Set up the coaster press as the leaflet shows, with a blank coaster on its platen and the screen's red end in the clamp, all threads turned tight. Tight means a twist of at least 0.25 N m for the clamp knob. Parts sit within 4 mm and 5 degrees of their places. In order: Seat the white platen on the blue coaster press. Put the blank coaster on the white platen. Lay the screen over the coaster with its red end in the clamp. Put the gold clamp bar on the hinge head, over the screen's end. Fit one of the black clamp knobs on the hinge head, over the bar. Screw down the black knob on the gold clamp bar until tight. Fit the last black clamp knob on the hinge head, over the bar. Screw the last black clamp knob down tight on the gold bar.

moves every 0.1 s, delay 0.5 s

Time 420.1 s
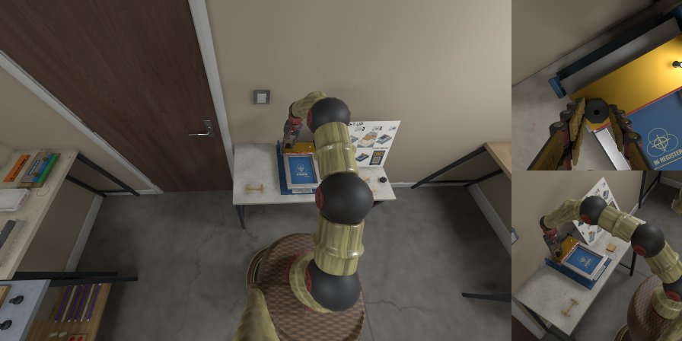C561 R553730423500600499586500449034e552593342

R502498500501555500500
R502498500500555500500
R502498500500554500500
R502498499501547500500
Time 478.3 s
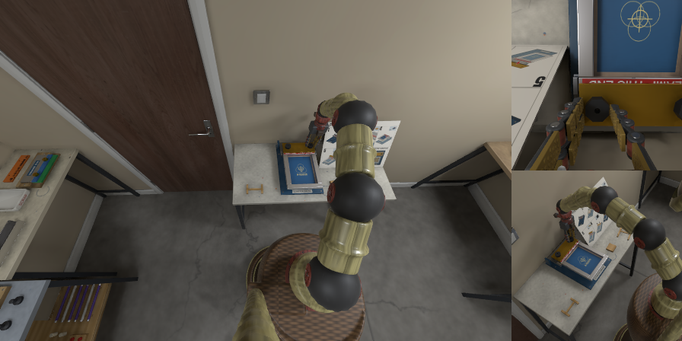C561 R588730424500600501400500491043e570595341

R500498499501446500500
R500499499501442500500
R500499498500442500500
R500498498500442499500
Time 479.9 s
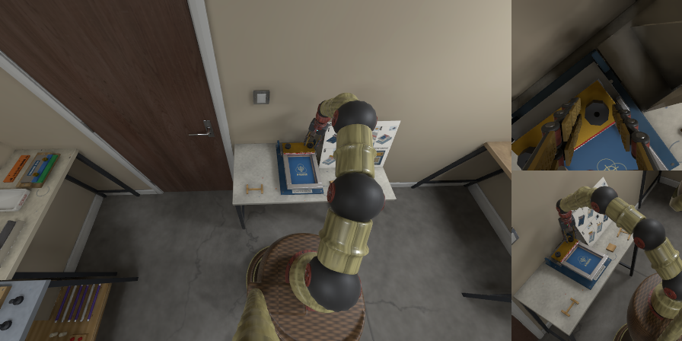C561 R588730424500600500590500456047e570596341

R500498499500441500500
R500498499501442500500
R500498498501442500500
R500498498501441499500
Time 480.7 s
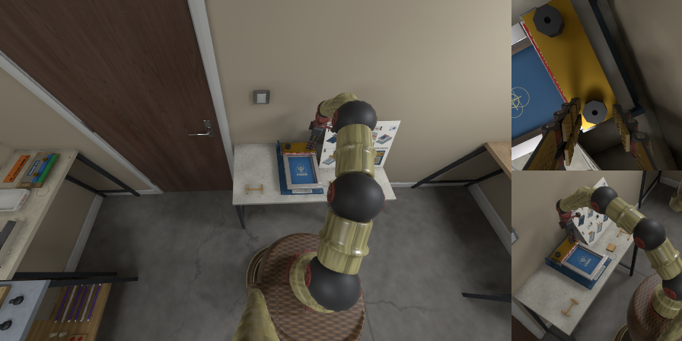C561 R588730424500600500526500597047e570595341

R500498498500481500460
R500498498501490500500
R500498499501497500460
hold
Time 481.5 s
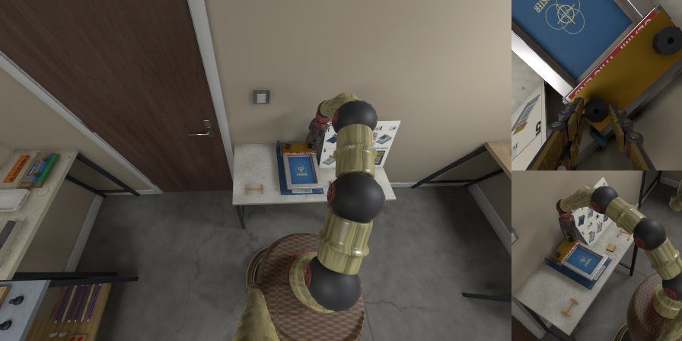C561 R588730424500600500424499564035e570595341

R499498499500529500500
R499498499500541500500
R499498500500549500500
R499498500499553501500
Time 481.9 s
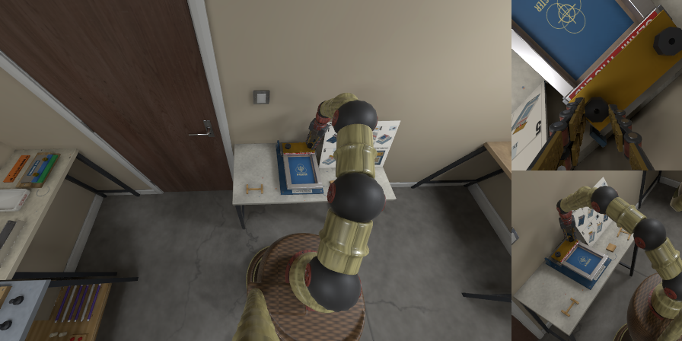C561 R588730424500600501423499564034e570595341

R499498500499554501500
R499498501500555501500
R499498501500555500500
R499498501500554501500
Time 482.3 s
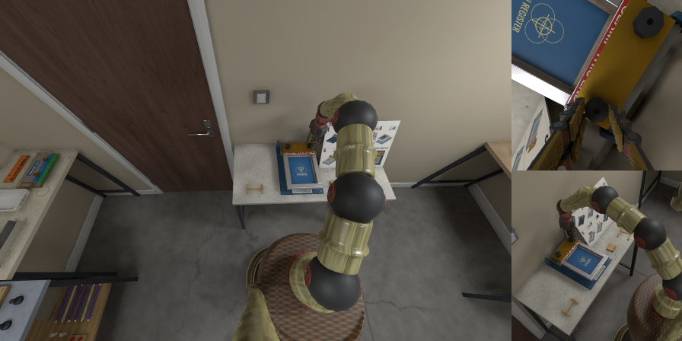C561 R588730424500600501452499588034e570595341

R499498502500554501500
R499498502500554501500
R499498502500554501500
R500498503500555501500
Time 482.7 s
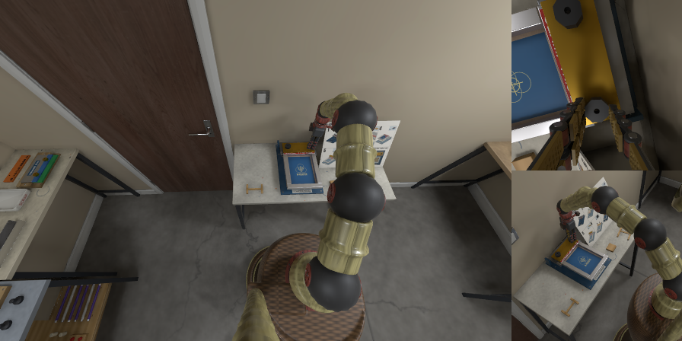C561 R588730424500600500529500596034e570595342

R500498503500555501500
R501498503501554501500
R501498503502554501500
R501498502501554500500
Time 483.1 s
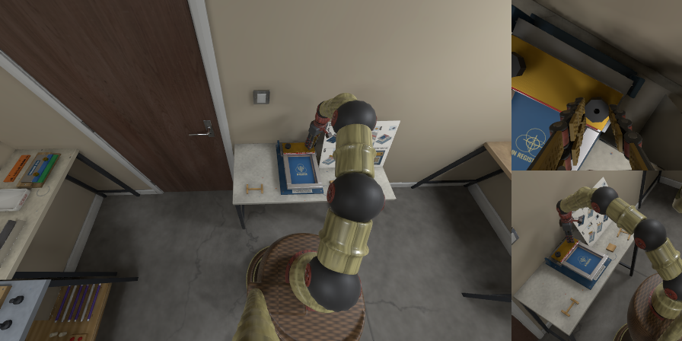C561 R588730424501600500589499546034e570596342

R502498502501553500500
R502498502501549500500
R502498502501543500500
R502498501501535500500
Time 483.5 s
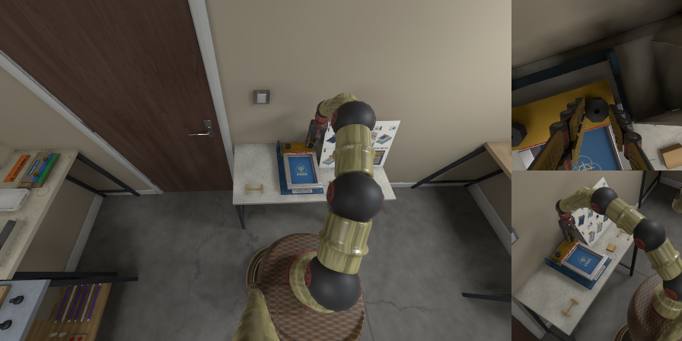C561 R587730424500600498595499468034e570596343

R503498501501528500500
R503498501501522500500
R503498501501517499500
R502498501501511499500
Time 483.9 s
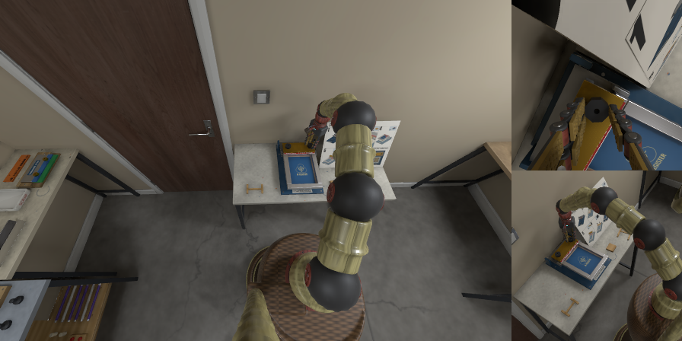C561 R587730424499600499546499411034e571596342

R502498501501506499500
R503498501501504499500
R503498500501504499500
R503498500501504499500
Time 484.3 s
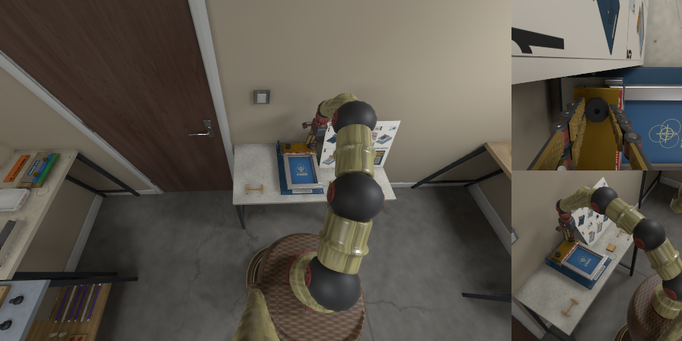C561 R587730424499600499505499400034e571596342

hold
hold
R501498498500500500500
hold
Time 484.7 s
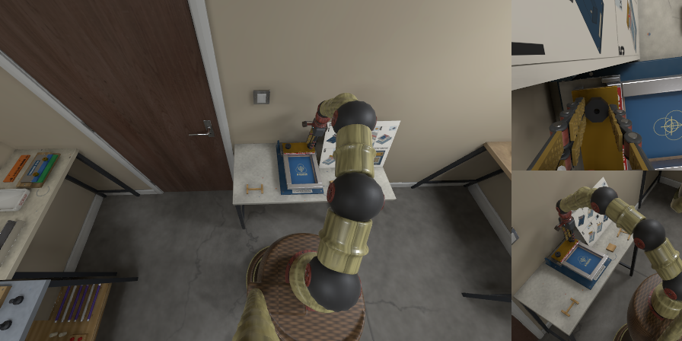C561 R587730424499600499496499400034e571596342

hold
hold
R500498498
hold
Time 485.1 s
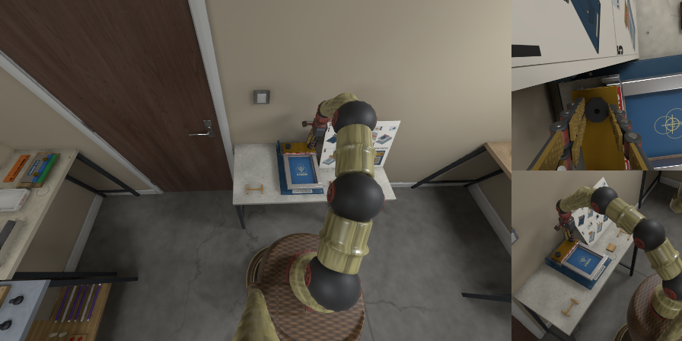C561 R587730424499600499494499400034e571596342

hold
hold
R500498498500500500515
hold
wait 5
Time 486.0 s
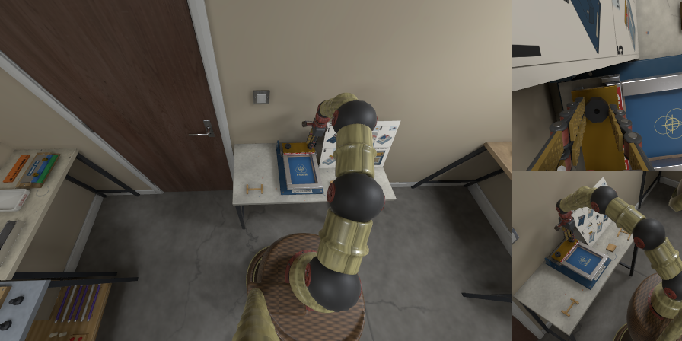C561 R587730423499600499494499400034e570595341

hold
R501489500501502499500
R502480499
R501473488502501500500
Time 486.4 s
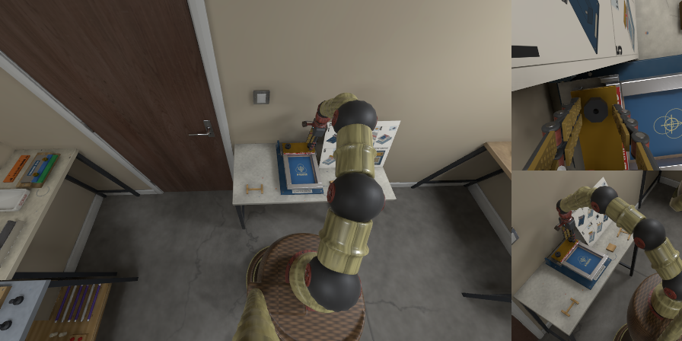C561 R587730423499600499494499400050e570595341

R500472475503500500512
R499471469506500499500
R497473468508500498523
R496477472508500498500
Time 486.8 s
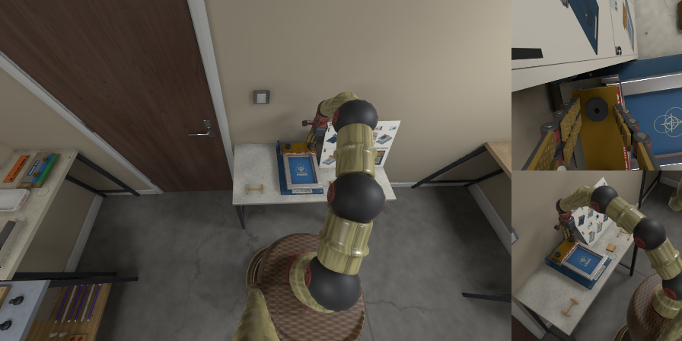C561 R587727423500600500492500400049e570595341

R495480478507500498533
R495484482507501498500
R495485485508500499530
R496485486508500499500
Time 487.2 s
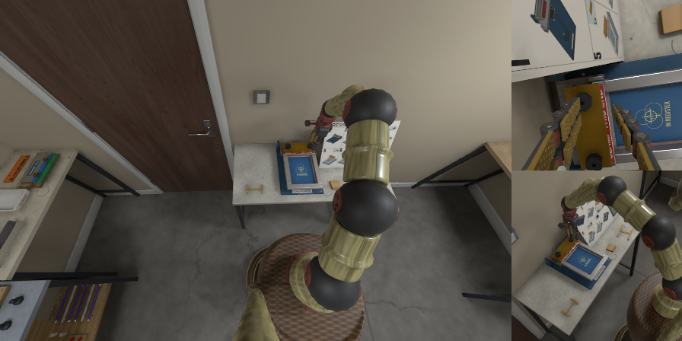C561 R587716413501600507492507401050e569580332

R496486488508500498518
R496492491508500498500
R497498494507500499500
R498500497
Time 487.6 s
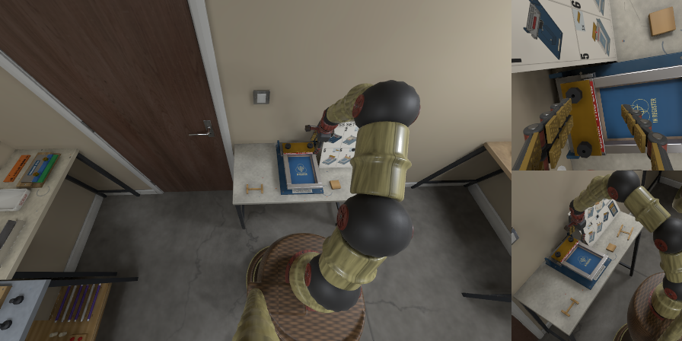C561 R585708405504598520492520402078e567566320

hold
hold
hold
hold
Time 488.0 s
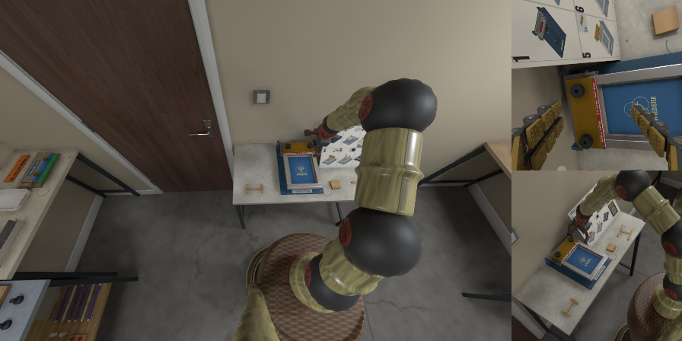C561 R583704401506595532493532406101e564559312

hold
R501498498
R501498497
hold
